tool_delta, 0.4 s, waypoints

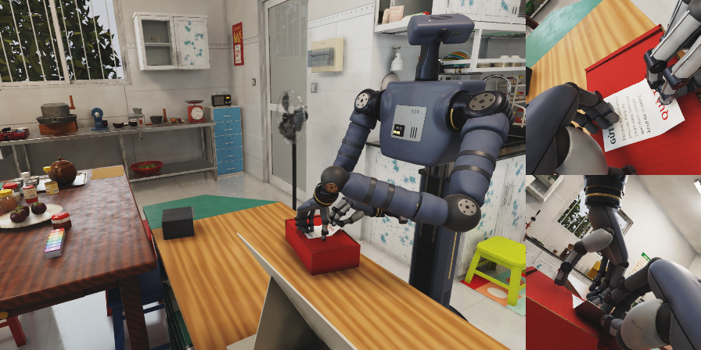R 221 464 959, -79 57 -20, -55 -82 -15, 0, tips 16 43 123, 23 53 124, 6 54 124, -10 43 56, -22 42 51. L 153 466 907, 2 100 -5, 45 -5 -89, 52, tips 15 -13 125, 21 -80 126, 4 -81 125, -12 -81 122, -27 -83 109. Base. Camera 1299, -1 29 96, 100 3 0

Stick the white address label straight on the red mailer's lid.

R500505499t500498500i500502500m500501500r500500500l501499500 L501500505500500500500t500500500i500501500m500500500r500500500l500500500 B500500500
